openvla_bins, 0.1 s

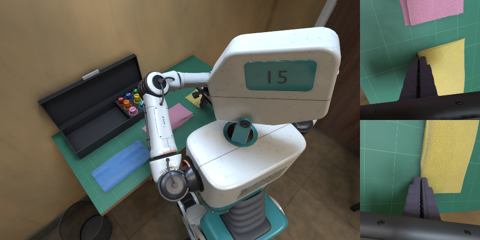R 274 -188 1212, -28 47 84, -63 -75 21, 2. L 120 -80 1131, -9 34 94, -63 -75 21, 2. Base. Camera 1646, -2 -61 -79

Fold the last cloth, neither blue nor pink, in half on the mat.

128 128 128 130 129 128 80 128 128 128 128 128 128 80 128 128 128
